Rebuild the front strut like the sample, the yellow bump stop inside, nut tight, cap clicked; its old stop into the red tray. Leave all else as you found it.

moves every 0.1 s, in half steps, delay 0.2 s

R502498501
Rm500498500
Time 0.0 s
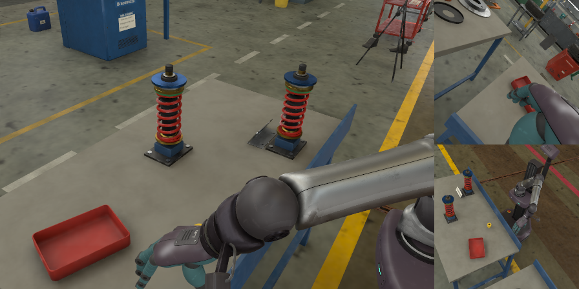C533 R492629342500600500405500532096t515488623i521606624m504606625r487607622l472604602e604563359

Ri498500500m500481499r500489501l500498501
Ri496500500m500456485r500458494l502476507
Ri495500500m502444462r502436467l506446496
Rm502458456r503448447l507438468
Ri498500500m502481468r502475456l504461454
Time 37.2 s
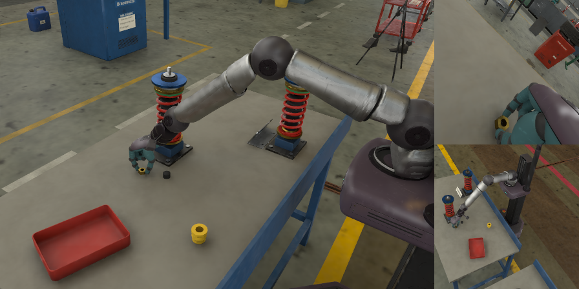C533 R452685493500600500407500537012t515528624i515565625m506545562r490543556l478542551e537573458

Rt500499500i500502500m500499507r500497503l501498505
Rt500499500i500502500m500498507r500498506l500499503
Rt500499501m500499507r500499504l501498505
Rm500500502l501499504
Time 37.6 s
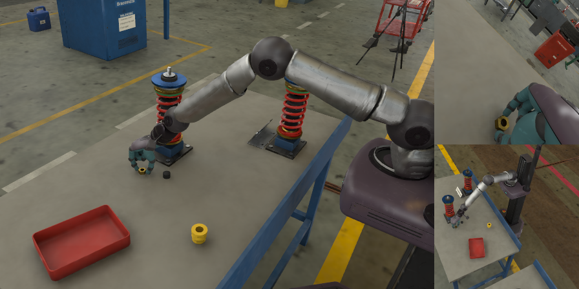C533 R452685493500600500407500537015t515526624i515568625m506543568r490540559l478540554e537573458

Rm500500502r500500502
Rm500500502r500500502l500500502
Rt500499500r500500502l500500502
Rr500500502
Rm500501501r500500502
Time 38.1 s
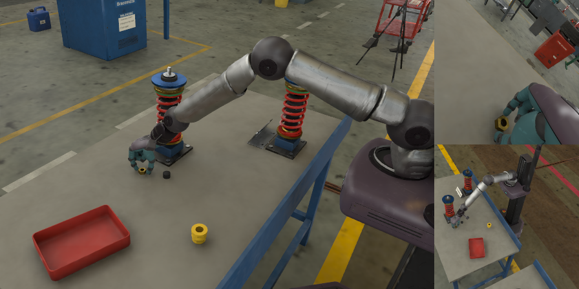C533 R452685493500600500407500537016t515525625i515569625m507542573r490541564l479539559e537573458

R502490501
R502480501m500501501
R502470501r500500501
R502468501
R503474499
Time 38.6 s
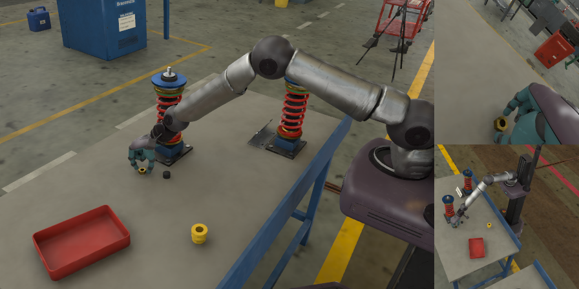C533 R452683494500600500407500537017t515524625i515569625m507543574r490540565l479539560e537571457

hold
hold
hold
hold
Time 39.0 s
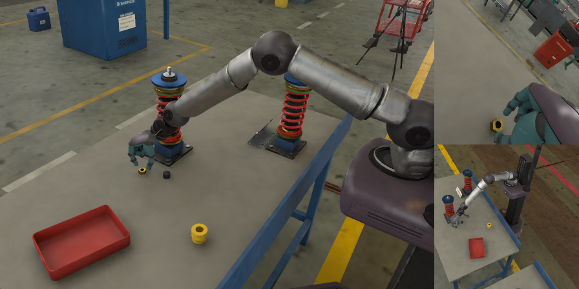C533 R452680493500600500407500537017t515524625i515569625m507543574r490540566l479539560e538569457

Ri499502501
Rt500493501i499510502
Rt500480502i499523502
Rt500470500i500530499
Rt501471497i501526496
hold
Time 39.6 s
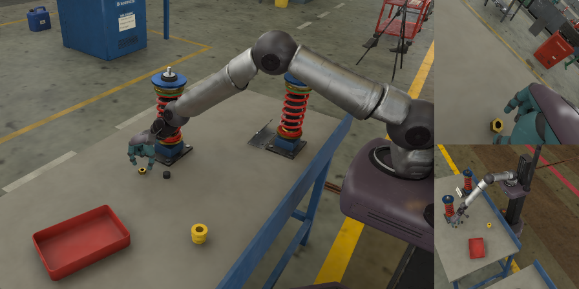C533 R452680493500600500407500537037t515512626i514585628m507543574r490540566l479539560e538569457

hold
hold
hold
hold
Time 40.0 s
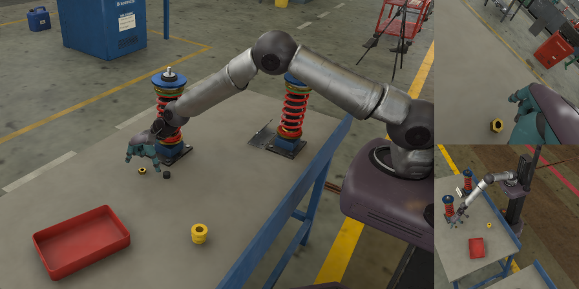C533 R452680493500600500407500537069t516488623i515601625m507543574r490540566l479539560e538569457

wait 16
R502488501
R502474501
R502450501
R504426502
R504396502
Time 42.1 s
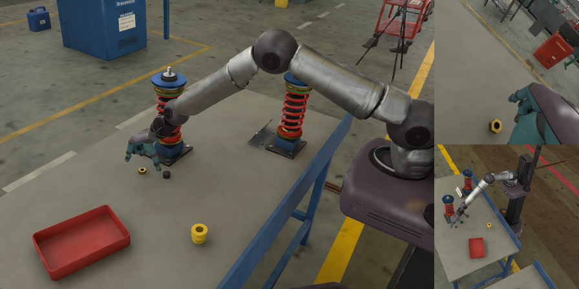C533 R452677493500600500407500537069t516488623i515601625m507543574r490540566l479539560e539567456

R504372502
R502358501
R502350501
R504350500e533430464
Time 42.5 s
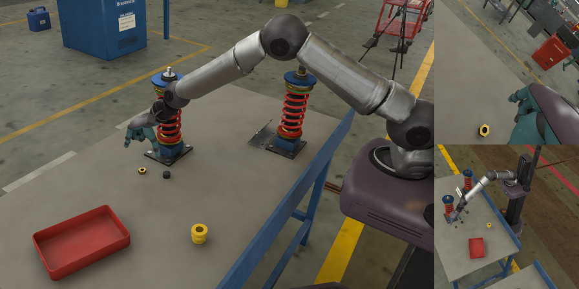C533 R452660493500600500407500537069t516488623i515601625m507543574r490540566l479539560e543556452

R504348502
R508352508498502499500
R511358515498506499500t500510501i500495500
R522370535494514499500t500516500i500489500
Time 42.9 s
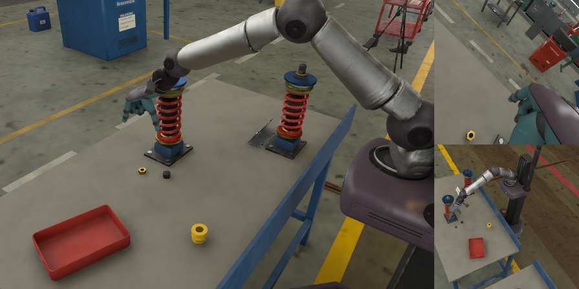C533 R452636494500600500407500537069t516488623i515602625m507543574r490540566l479539560e548545447

R534384554492520499500t499517497
R548400577487530499500t500514490
R559412597485536500500t500513484i499493489
R565424608482542501500t501510486i501488482
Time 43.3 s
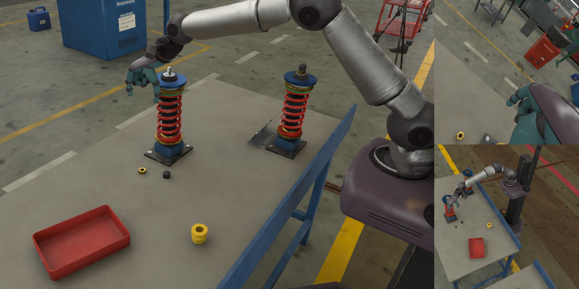C533 R456617500500600496411502545045t515507620i515590625m507544574r490540566l479539560e554538447

R567436609481542503500t500506492i501489484
R561462598484538502500t500503497i501492491
R552490581488532503500t500503499i500497498
R538524558492524503500t500503499i500500499e496512520
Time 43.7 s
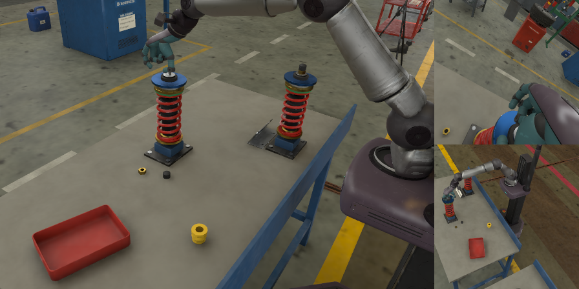C533 R466607517497599487423506564028t516517607i516577608m507544574r490540566l479539560e557536452

R526548537495516502500t500505499i500498499m500500499r500500499l500500499e489518515
R514556519t500501500m499500500r500499500l501500500e485520509
R508554508t500502500i500495500m500500499r500500499l500500499
R505538504t501503500i501494499m500500497r500500497l500500497
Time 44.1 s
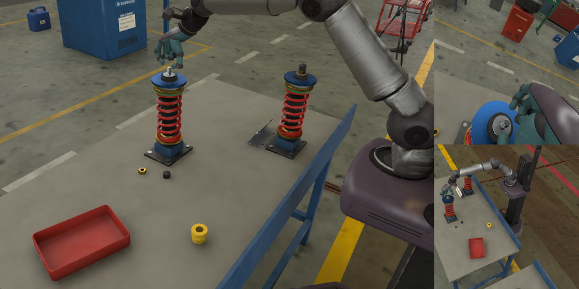C533 R470612524494598483430508571022t516521606i516574607m506544573r490540565l479539559e557538455

R504522502t500499500i500501500m500500501r500500501l500500501
Rl500500501
R503504499i499504501r500500502
Rt500498501
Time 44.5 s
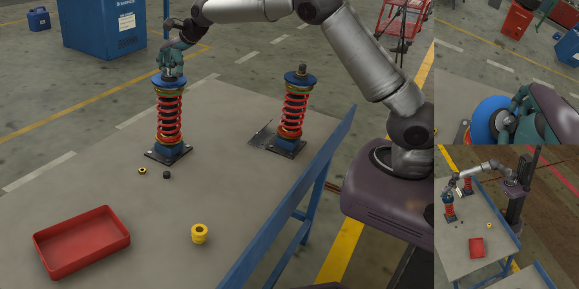C533 R471617525494598483431508572021t516522606i517572607m506543573r490540566l479539559e556539456

Rt501511501i501489501
hold
Ri501488500
Rt501505500i500502499
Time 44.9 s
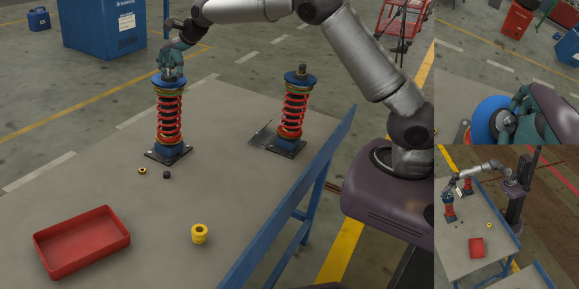C533 R471617525494598484431508572013t517528606i517567609m506543574r490540566l478539559e556539456

Rt500504500
Rt500497500i501496498
Rt499493500i501492498m500500499r500500499l500500499
Rt499496499i501490497m500500497r500500497l501500497
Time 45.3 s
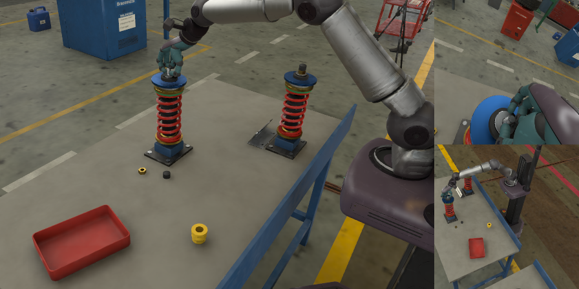C533 R471617524494598483431508572008t518533606i517568608m506543574r490540566l478539559e556539456

Rt500496500i501493498
Rm500500497r500500497
Rt500499500i501494498m500500497r500500497l500500498
Rt500501500i501493498m500500497l500500498
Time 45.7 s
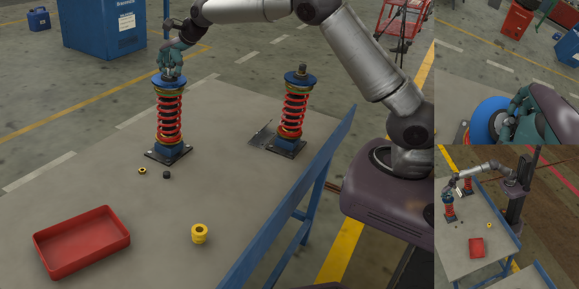C533 R470617525494598484431508572012t517528605i518565608m506543571r490540563l479539557e555539456

Rm500500497r500500497l500500498
Rm500500497r500500497l501501498
Rt500501500m500500497l501501498
R503498499500500500500i501493497m500500497r500501498l500501498
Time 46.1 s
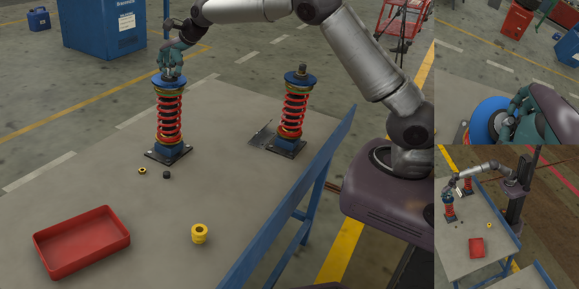C533 R470617525494598484431508572011t517529605i518565608m506544567r490540560l479540554e556539456

Rm500500497l500501498
Rm500501498r499501498
Rm500501498l500501499
R503498499r499501499
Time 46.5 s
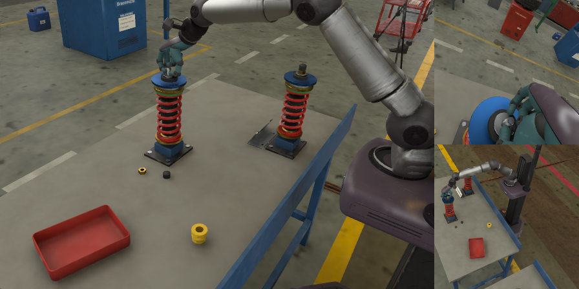C533 R470617525494599484431508572010t517529605i518564608m506544564r490541558l479541552e555539456

Rr500502499
hold
Ri501494498
Rt500503499i501491498
Rt500502500i501496499
Rt500499500i500500499
Rt500497500i500503499
Rt499495500i499504499
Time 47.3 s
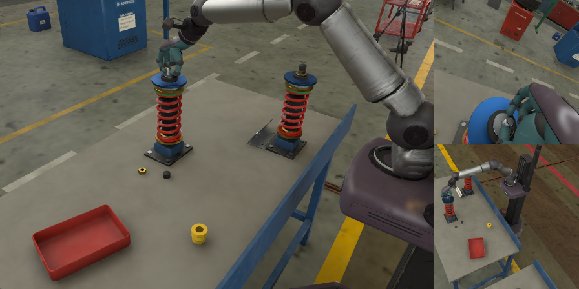C533 R470617525494599484431508572010t518529606i518564608m506545563r490543556l478542551e555539456

Rt499492501i499510500m500499503r500499502l500499501
Rm500499506r500499504l500498504
Rt499495501m500500507l500499503
Rt500497500m500500506r500499506l501498503
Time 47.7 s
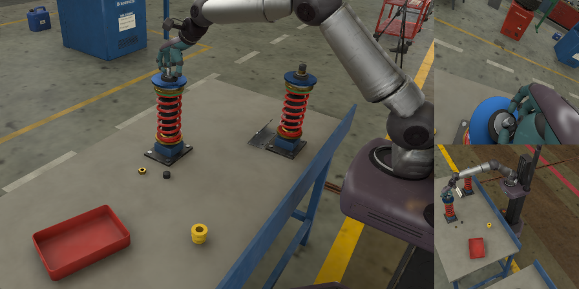C533 R470617525494598484431508572021t517522606i517572608m506544565r490542558l478541553e555539456

Rt500497500m500500506l501499504
Rr500499505
Rr500500502
Rt501499501r500500502l500500502
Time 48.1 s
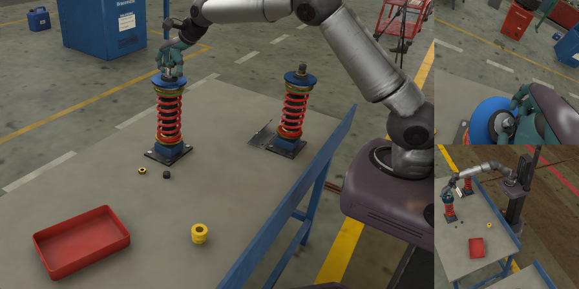C533 R470617525494598484431508572025t517519606i517574608m506543573r490541564l479539558e555539456

hold
Rt500500501
Rt499501500
R505496498
R507494494
R508492492
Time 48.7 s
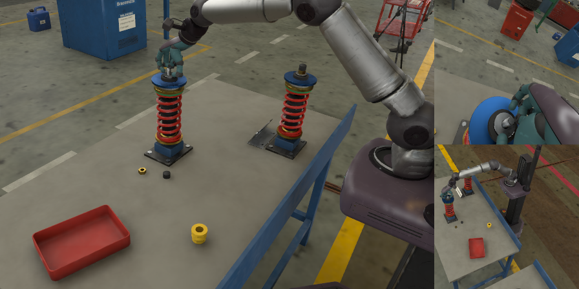C533 R470617525494598484431508572025t517519607i517574608m506544574r490541566l479539559e555539456

R508488492t500501500
R506488496
hold
hold
